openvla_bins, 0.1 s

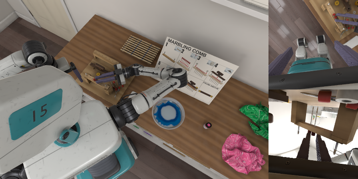R -229 -61 992, -97 24 -8, 25 90 -37, 18. L -317 -17 746, 0 39 92, 86 -47 20, 128. Base. Camera 993, 0 -39 -92

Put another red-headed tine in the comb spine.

128 125 122 140 132 125 35 128 128 128 128 128 128 255 128 128 128
